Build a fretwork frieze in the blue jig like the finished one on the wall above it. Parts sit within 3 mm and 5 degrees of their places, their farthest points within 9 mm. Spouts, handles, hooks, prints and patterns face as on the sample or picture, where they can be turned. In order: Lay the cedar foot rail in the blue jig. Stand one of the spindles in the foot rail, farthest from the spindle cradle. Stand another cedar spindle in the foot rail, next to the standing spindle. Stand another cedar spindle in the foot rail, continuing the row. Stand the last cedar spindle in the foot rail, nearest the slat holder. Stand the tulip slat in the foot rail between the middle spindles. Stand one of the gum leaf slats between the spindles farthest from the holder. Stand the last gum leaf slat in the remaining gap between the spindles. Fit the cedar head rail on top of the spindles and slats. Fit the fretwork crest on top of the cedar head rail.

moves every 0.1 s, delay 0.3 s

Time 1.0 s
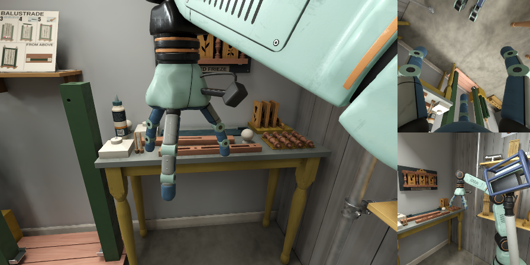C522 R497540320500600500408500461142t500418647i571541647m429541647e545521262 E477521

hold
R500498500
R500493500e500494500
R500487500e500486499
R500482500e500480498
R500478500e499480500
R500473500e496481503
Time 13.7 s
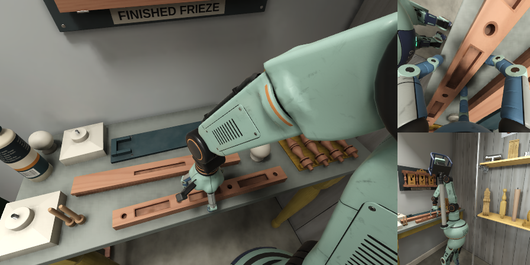C549 R509642311500600500472500596086t500449647i544526647m456526647e542511269 E483549

Rt500509501
Rt500509501
Rt500508501
Rt500509500
Rt500510500
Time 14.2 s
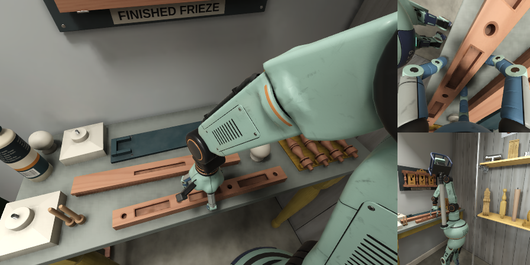C549 R509642311500600500472500596081t500457647i544526647m456526647e542511269 E483549

Rt500510499
Rt500510499
Rt500510498i500498500m500498500
hold
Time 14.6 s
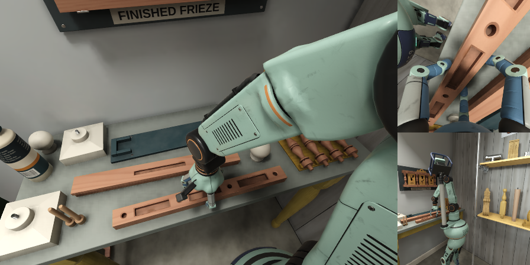C549 R509642311500600500472500596075t500466648i544527647m456527647e542511269 E483549

Ri500496500m500496500
Rt500507499
R500499500
R500493500
R500484500
R500470500
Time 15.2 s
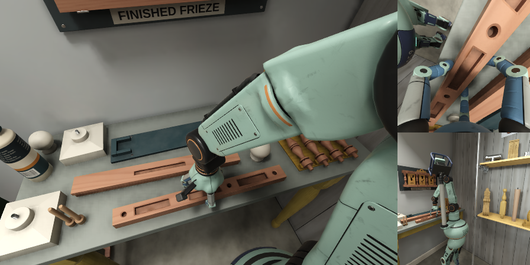C549 R509642311500600500472500596074t500469648i544528647m456528647e542511269 E483549

R499457500
R499450501
R499451504
R495459518
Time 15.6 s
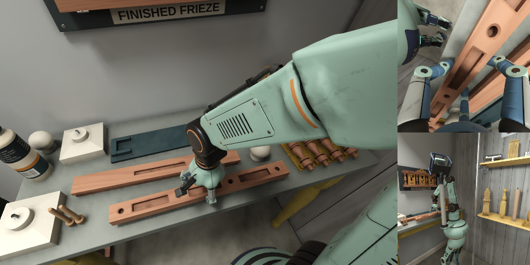C549 R509632311500600500472500596074t500469649i544528647m456528647e546510263 E483549

R492473533
R489489545
R488502550
R488509551
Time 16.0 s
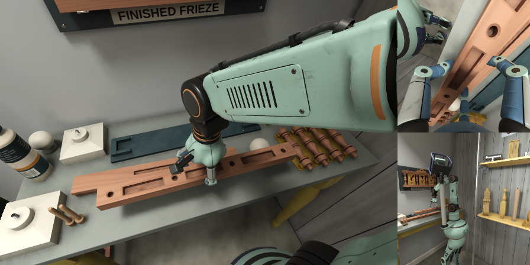C549 R507613316499600500472500596074t500469649i544528647m456528647e553509254 E483549

R488509551
R487509551
R487509551
R487509552
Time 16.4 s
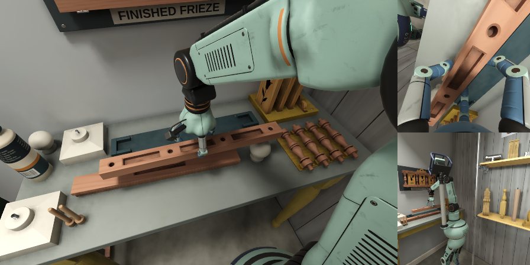C549 R503613334500600499472501596074t500469649i544528647m456528647e544511269 E483549

R488510550
R489514545503501501500
R491518537504500501500
R494522523505500502500
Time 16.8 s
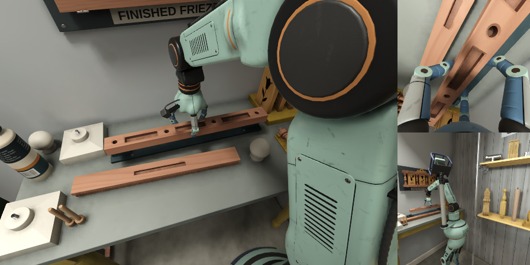C549 R497616359500600499472501596074t500469649i544528647m456528647e535518287 E483549

R497526510507500503500
R499523501506500502500
R500517499505500502500
R500509499
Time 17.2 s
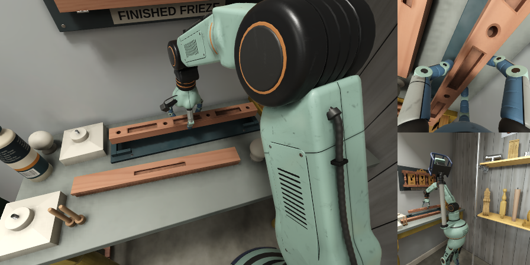C549 R493625373498600504473496596074t500469649i544528647m456528647e530526299 E483549

hold
hold
hold
hold
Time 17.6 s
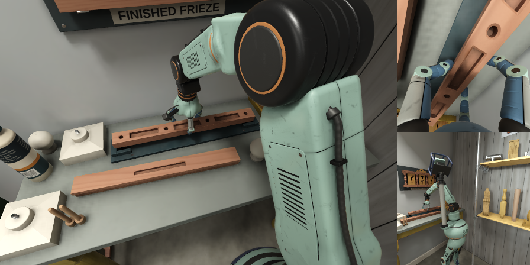C549 R493631373496599510473489596074t500469649i544528647m456528647e529527300 E483549

R500501502
R500502503499499499500
hold
R499501501499500500500
R500502501
R500504500
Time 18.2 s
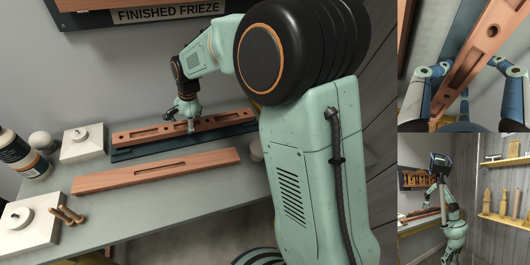C549 R493632374496599509472490596074t500469649i544528647m456528647e529527301 E483549

R500504500
R500503500
R502501500
R503500500
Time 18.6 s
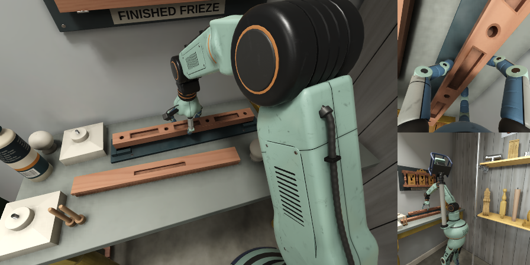C549 R493633374496600508472491596074t500469649i544528647m456528647e529528301 E483549

R501501500500500499500
R500503500
R500503499
R500501498
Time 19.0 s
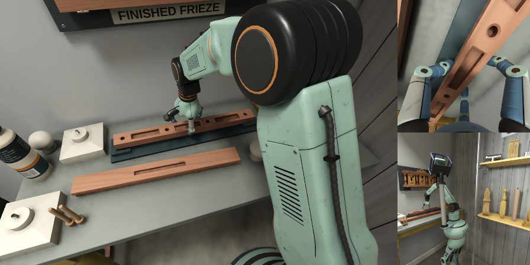C549 R493633374496600508472491596074t500469649i544528647m456528647e529528302 E483549

R500501499497500499500
R499502501493500498500
R499503503493500498500
R499504503495500498500
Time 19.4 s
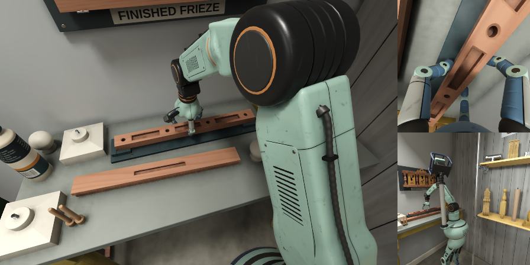C549 R494634374497600508472491596074t500469649i544528647m456528647e528528302 E483549

R499505501497500499500
R499507501
R500506501
R500505500
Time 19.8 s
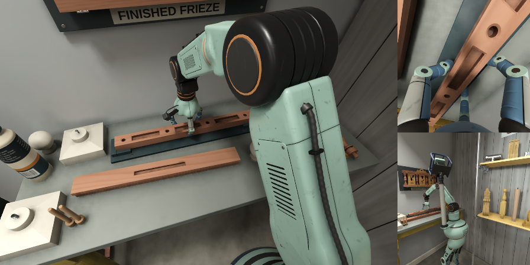C549 R493636374500600499472501596075t500470649i544528647m456528647e527532306 E483549

R500503500
hold
hold
R500501501t500503499i500498500m500498500
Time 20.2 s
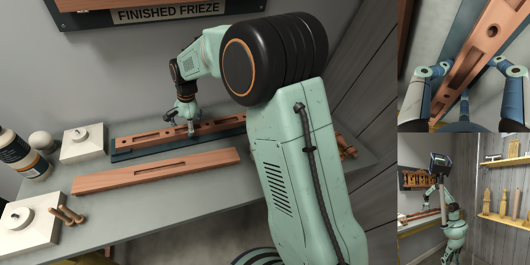C549 R493638375500600498472502596075t500469649i544528647m456528647e526533308 E483549

R500501502t500499500i500500501m500500501
R499501502t500498500i502501500m498501500
R499501503t500497500i504502500m496502500
R499501503t500486498i509504499m491504499
R499501503t500478497i506502500m494502500
R499499502t500483497i501499500m499499500
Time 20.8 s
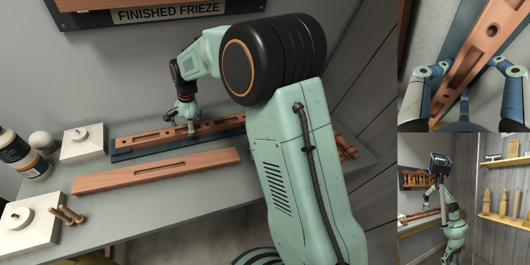C549 R493638375500600498472502596077t500467649i545529647m455528647e526534308 E483549

R500495501t500494499i496496500m504496500
R500483501t500503500i493495500m507495500
R501470501i493495500m507495500
R506458499500502500500
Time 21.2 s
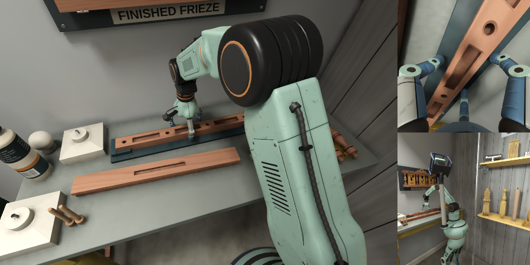C549 R493639376500600498472502596099t500447647i551531647m449531647e526535309 E483549

R515455497500506500500
R529467495500512500500
R542483493500517500500
R547495492500519500500
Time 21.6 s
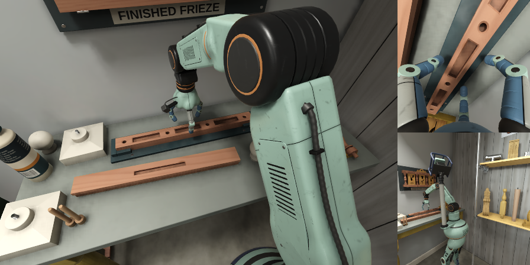C549 R494627376500600499473501596085t500450647i544526647m456526647e528530305 E483549

R547500491499519499500
R546502491499519499500
R545502492500519499500
R545502492500520499500
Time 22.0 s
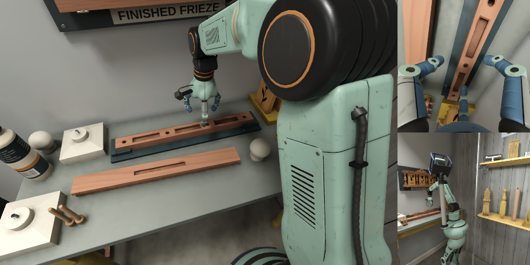C549 R510617373499600499496501600084t500450647i543525647m457525647e536523298 E483549

R545503492500520499500
R544503492500519499500
R544502492500519500500
R543502492500519500500
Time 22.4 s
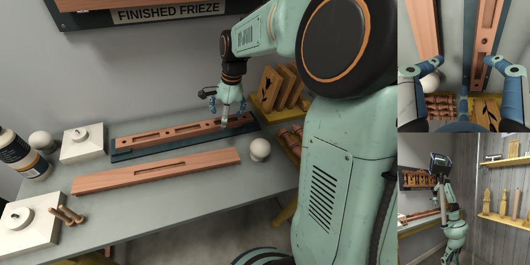C549 R527618370499600499521501598084t500450647i543525647m457525647e544520293 E483549

R544502492500519499500
R544502492500519499500
R545503492500519499500
R545503491500519499500
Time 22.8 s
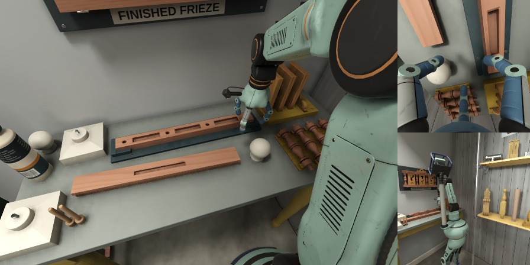C549 R549619366499600499552501585083t500450647i543525647m457525647e550518289 E483549

R546504491500519499500
R544507492500519499500
R543511493500519499500
R539516493500519499500
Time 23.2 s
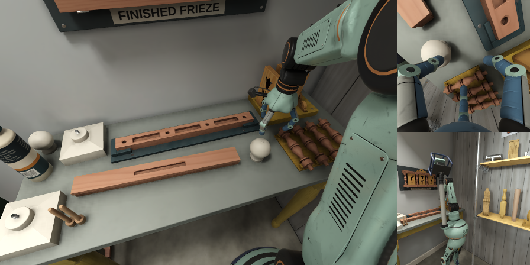C549 R569620362499600500574501567083t500450647i543525647m457525647e555517288 E483549

R534519493500519499500
R524519495500514499500
R515516497500510500500
R506509499500505500500
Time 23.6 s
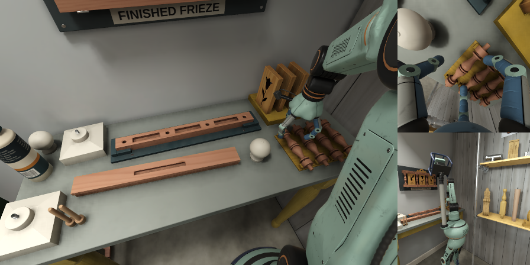C549 R587625359499600500591501542083t500450647i543525647m457525647e561518290 E483549

hold
R500500500
hold
hold
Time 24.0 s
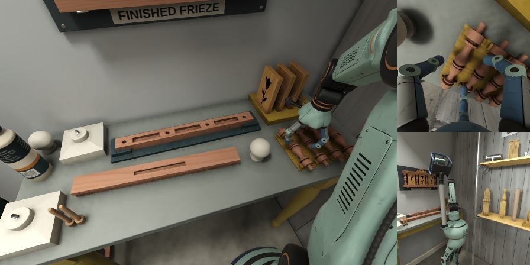C549 R595632357499600500596501527083t500450647i543525647m457525647e565520293 E483549

R499504499t500511500i490494500m510494500
R499509498
R499515499t500511500i490494500m510494500
R500517499t500503499i495497499m505497499
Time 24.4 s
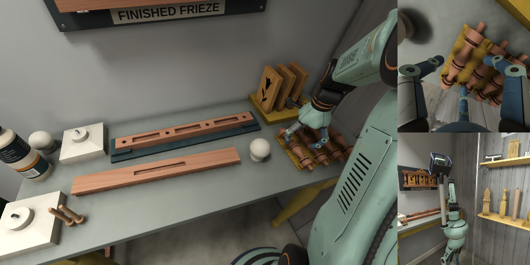C549 R595632357500600500596500528083t500450647i543525647m457525647e565520293 E483549

R500515499t500503500i497498500m503499500
R500510500t500505499i494497498m506497498
Rt500499500i499500500m501500500
R500501500t500500501i501500500m499500500
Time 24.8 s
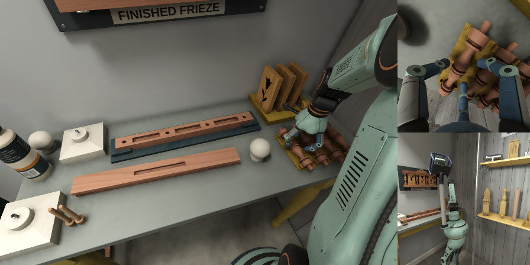C549 R594637357500600500596500528059t500462647i533519647m467519647e566522295 E483549

Rt500499501
hold
Rt500506499i496498500m504498500
Rm504498500
Rt500505500
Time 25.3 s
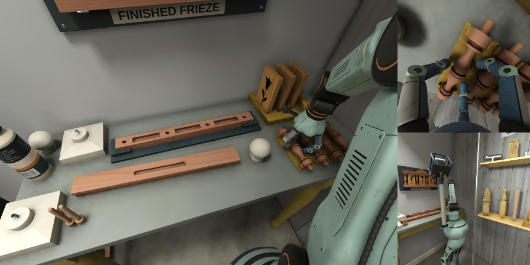C549 R594640357500600500596500528056t500464647i531518646m469518646e567522296 E483549

Rt500504500i496498500m504498500
Rt500504500i496498500m504498500
Rt500505500
Rt500504500i496498500m504498500
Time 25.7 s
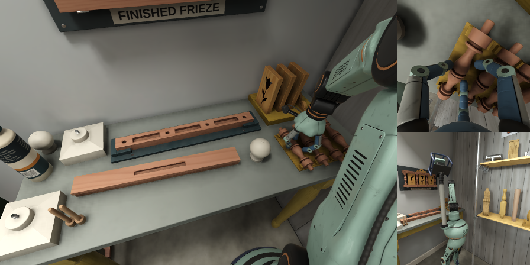C549 R594640357500600500596500528047t500469646i527516646m472516646e567522296 E483549

Rt500499500m499500500
Ri497498500
Ri496498500
Ri496498500
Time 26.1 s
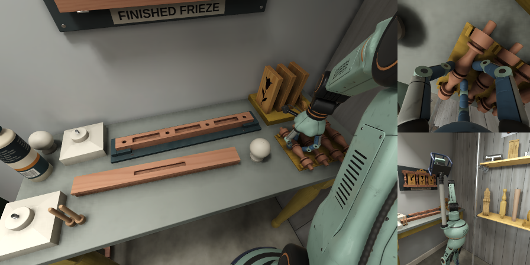C549 R594640357500600500596500528039t500473647i523514646m475515647e567522296 E483549

Ri496498500
Rt500502499i498499499m502498499
Rt500507498i494496497m508495498
Rt500511496i489493494m513493495
Ri487492494m513493495
R500499500t500511496i487492494m511493495
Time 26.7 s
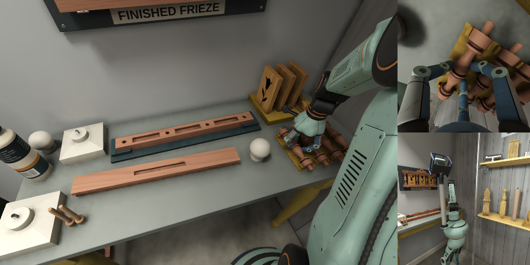C549 R594640357500600500596500528039t500471646i520512647m474515646e567522296 E483549

R500492500
R498483500i489492495
R489472500504499503500
R478463500508497506500
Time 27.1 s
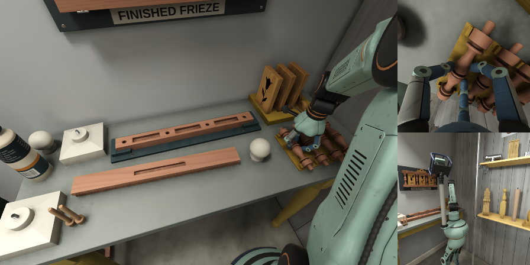C549 R594640357500600500596500528034t500473646i518511646m478514645e567522296 E483549

R469460499510495508500
R462463499511494509500
R457471500512494510500i489491494m510493496
R453478500512494510500
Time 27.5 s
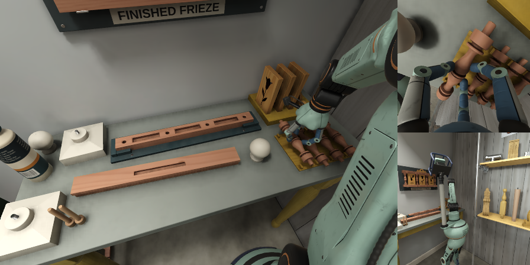C549 R589629357495600506595503530033t500473646i518511646m477513645e563518288 E483549

R450485500511494510500
R448491500511494510500
R447495501512494510500
R447497500512494510500i490490494
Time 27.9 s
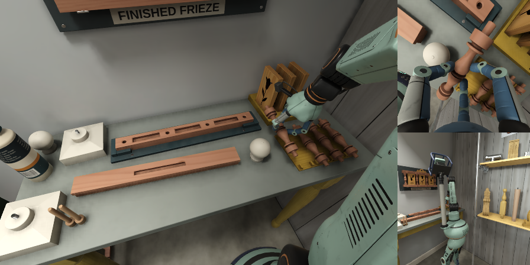C549 R571615357481596522592509539033t500473646i518511646m477513645e556512274 E483549

R447497500511494510500
R447498500511495510500
R446498500512494510500
R447498500512494510500
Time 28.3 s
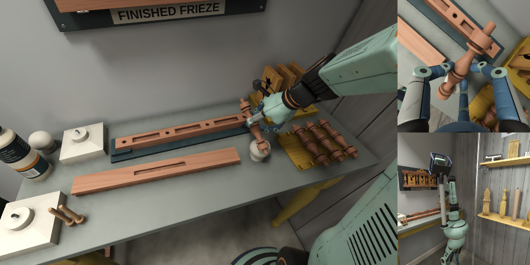C549 R547612358466587536586514549033t500473646i518511646m477513646e552510265 E483549

R446498500512494510500
R447499500512494510500
R448499500512494510500
R447499500512494510500
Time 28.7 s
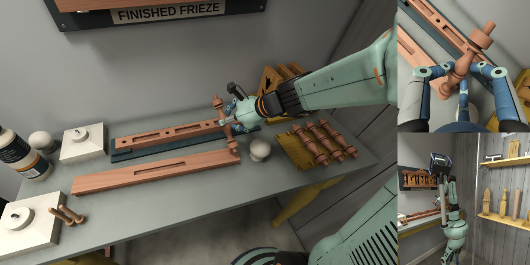C549 R524610358451574546579516559033t500473646i518511646m477513645e550510262 E483549

R447499500512494510500
R446500500512494510500
R446500501512493509500
R447499501512493509500i490489494m510492496
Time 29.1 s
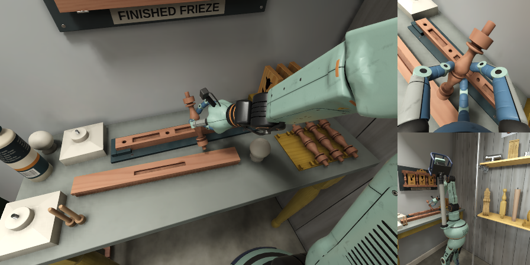C549 R500609359437556553571515568033t500473646i518511646m477513645e549510267 E483549

R445499501512494510500
R446500501512494510500
R446500501512494509500
R446500501511494509500
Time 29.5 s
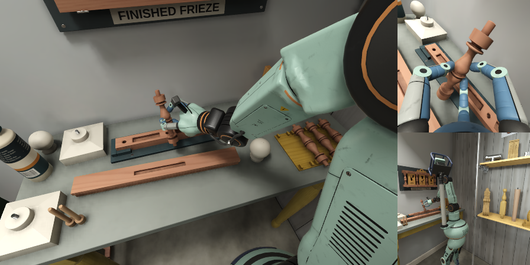C549 R476607359425537555563512577033t500473646i518511646m478513645e542514278 E483549

R448501501511494509500
R452503501511495509500
R466508500509496507500
R482512500506497505500
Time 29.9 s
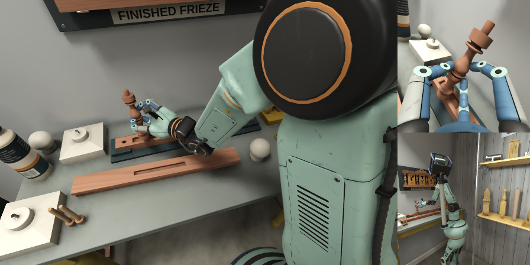C549 R453605360417517553555506583033t500473646i519510646m478513646e530521290 E483549

R494509500503498503500
Ri490490494m508492496
hold
hold
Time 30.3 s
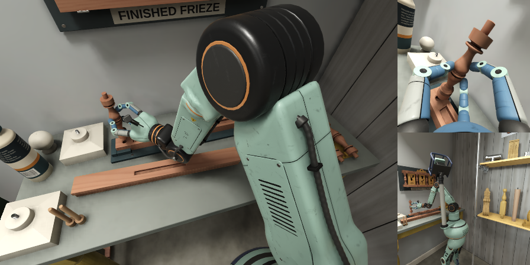C549 R438608360413501550550500587033t500473646i519510646m478513646e518530299 E483549

hold
R500501498501500500500
R500502497
R500502496501500500500
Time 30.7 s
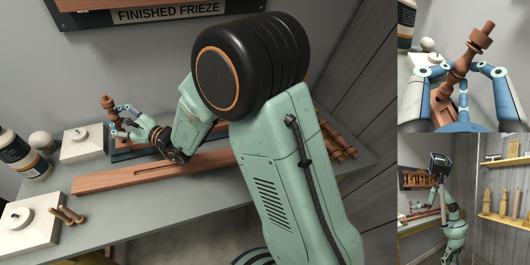C549 R438609360413500549549500587033t500473646i518510646m477512646e517531300 E483549

R500501496502500500500
R500501497
hold
R500503499
